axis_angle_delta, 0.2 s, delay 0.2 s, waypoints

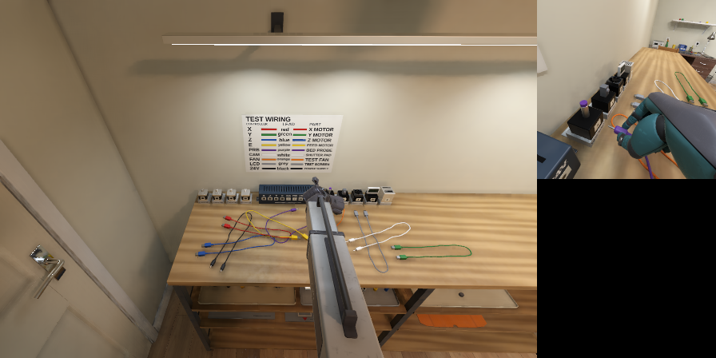R 691 -365 903, 48 -16 -86, -33 -94 0, 0, tips 16 41 122, 16 64 122, 7 33 70, -8 29 65, -17 31 57. Base. Camera 35 145 1704, 74 -23 -64, -30 -95 0

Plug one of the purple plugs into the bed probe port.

position: 0.9 -0.4 -0.8; rotation: -0.57 -0.82 -0.04 0.2; thumb: 0.0 0.9 -0.3; index: 0.1 -0.7 -0.1; middle: 0.0 0.0 0.0; ring: 0.0 0.0 -0.2; little: 0.1 0.0 0.1
base: 0.1 0.0 0.0
